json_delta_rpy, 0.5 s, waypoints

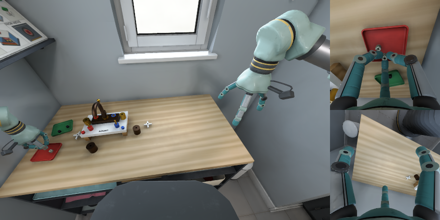R 439 -281 322, 0 0 -100, 0 100 0, 142, tips 0 -82 147, 71 41 147, -71 41 147. L 445 641 48, 3 -5 -100, -48 88 -6, 11, tips 0 12 146, 12 -7 146, -12 -7 146. Base. Camera 108 1 627, 72 -1 -69, -1 -100 0

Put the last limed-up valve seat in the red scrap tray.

{"right": {"position": {"x": 0.2, "y": -0.2, "z": -0.2}}, "left": {"position": {"x": -13.3, "y": 19.2, "z": -6.0}, "rotation": {"roll": -0.1, "pitch": 0.1, "yaw": 2.1}, "grip": 0.00, "thumb": {"thumb_x": 0.0, "thumb_y": -9.2, "thumb_z": -4.4}, "index": {"index_x": -12.0, "index_y": 6.9, "index_z": -7.0}, "middle": {"middle_x": 13.4, "middle_y": 7.3, "middle_z": -7.4}}}
